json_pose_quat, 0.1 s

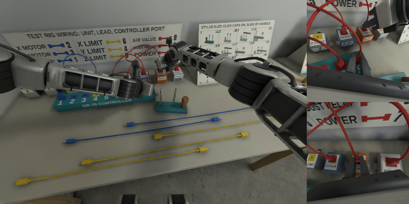R 716 -44 74, 60 27 -75, 41 -91 0, 13. L 573 28 68, 75 -28 -60, -35 -94 -1, 13. Base. Head 0 48. Camera 117 0 458, 67 0 -74, 0 -100 0
{"right": {"position": [0.716, -0.044, 0.074], "rotation": [0.073, -0.915, -0.199, -0.343], "gripper": 0.013}, "left": {"position": [0.573, 0.028, 0.068], "rotation": [0.078, 0.878, -0.161, 0.443], "gripper": 0.013}, "base": [0.000, 0.000, 0.000], "head": [-0.001, 0.839]}

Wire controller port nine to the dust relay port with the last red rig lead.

{"right": {"position": [0.716, -0.043, 0.062], "rotation": [0.072, -0.917, -0.200, -0.338], "gripper": 0.000}, "left": {"position": [0.572, 0.028, 0.056], "rotation": [0.079, 0.882, -0.161, 0.436], "gripper": 0.000}}
